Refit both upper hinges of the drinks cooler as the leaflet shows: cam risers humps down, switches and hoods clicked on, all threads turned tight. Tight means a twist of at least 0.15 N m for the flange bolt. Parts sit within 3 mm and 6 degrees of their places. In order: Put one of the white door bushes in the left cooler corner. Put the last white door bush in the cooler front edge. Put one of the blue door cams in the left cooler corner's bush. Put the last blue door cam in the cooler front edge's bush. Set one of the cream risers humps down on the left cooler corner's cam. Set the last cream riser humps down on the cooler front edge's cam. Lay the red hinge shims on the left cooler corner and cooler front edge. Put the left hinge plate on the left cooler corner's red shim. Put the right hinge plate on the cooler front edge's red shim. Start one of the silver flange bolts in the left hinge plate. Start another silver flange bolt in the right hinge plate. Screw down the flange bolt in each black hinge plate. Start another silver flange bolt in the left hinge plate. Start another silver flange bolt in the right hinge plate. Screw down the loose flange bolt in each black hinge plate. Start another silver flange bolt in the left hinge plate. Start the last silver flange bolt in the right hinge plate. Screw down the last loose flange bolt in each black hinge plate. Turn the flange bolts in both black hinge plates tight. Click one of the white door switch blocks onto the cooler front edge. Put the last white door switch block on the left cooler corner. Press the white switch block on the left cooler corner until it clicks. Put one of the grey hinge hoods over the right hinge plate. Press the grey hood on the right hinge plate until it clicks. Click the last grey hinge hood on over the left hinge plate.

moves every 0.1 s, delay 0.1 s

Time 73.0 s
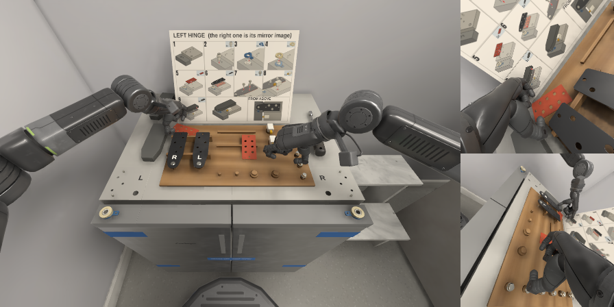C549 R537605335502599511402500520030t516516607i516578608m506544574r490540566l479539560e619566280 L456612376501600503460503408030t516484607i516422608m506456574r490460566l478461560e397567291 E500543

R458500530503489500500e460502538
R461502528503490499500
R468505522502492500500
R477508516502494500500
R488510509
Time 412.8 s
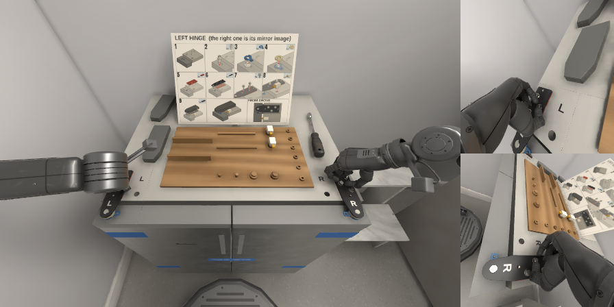C548 R582616321504600498413505550006t517532607i518562608m506543574r490540566l479539560e638553246 L424616321492599506578510438001t518466607i519443608m506456574r490460566l479461560e377551273 E500543

L499500500i501505499
Lt500497498i501504497m500500499r500500499l500500499
Lt500495498i501504497m500500498r500500498
Lt500494498l500500498
Li501505497m500500498r500499498
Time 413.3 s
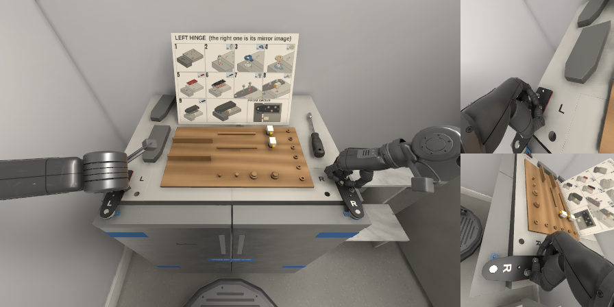C548 R582616321504600498413505550006t517532607i518562608m506543574r490540566l479539560e638553246 L424616321492599506578510438001t517466606i519445608m507456573r490460565l478461559e377551272 E500543

Lt501495498i501506497m500500497r500499498l501499498
Lt501494497i501507496m500500497r500499497l501499498
Li501508496m500500497l501499498
Lt501493496m500500498r500500497l500500498
Lt501492496i502509495m500500498r500499498l500500498
hold
Lt501491495i502510494
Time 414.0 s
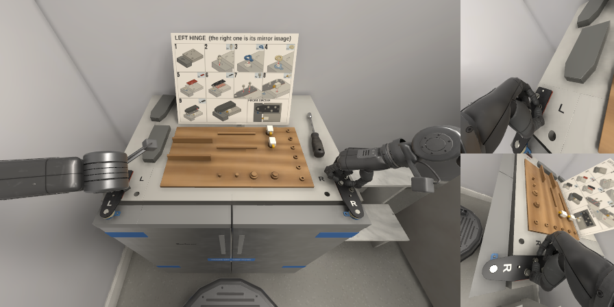C548 R582616321504600498413505550006t517532607i518562608m506543574r490540566l479539560e638553246 L424616321492599506578510438000t518466606i519445608m507456567r490458560l479460554e377551273 E500543

Lt501490495
Li502511493
Lt502489495
Lt502489494i503512492
Lt502488494i503513492
Lt502487493
Li503514491
hold
Lt502486492i503515490
hold
Lt502484491i503516489
hold
Lt502483490i503517488m500500499r500500499
L500500500500503500500
L500500500500509500500t503482489i504518487l500499499
L500500500500513500500
